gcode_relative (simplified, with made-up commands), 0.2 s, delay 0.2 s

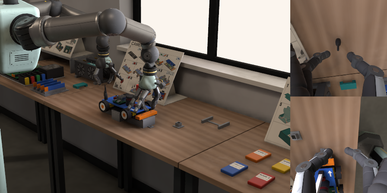R 531 -355 928, 0 0 -100, -97 -26 0, 25, tips 0 -22 144, 23 102 129, 0 21 147, -23 101 131. L 580 263 862, 0 0 -100, -100 0 0, 36, tips 0 28 145, 23 -98 133, 0 -26 146, -23 -103 129. Base. Camera -363 -1998 1623, 44 83 -33, 88 -47 0

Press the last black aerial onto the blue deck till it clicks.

T1 G91 G1 X0.0 Y0.0 Z0.0 A0.0 B0.0 C0.0 S25.4
T2 G91 G1 X0.0 Y-0.5 Z-1.1 A0.0 B0.2 C0.2 S35.4
T2 M100 (thumb) 0.0 -1.1 0.0
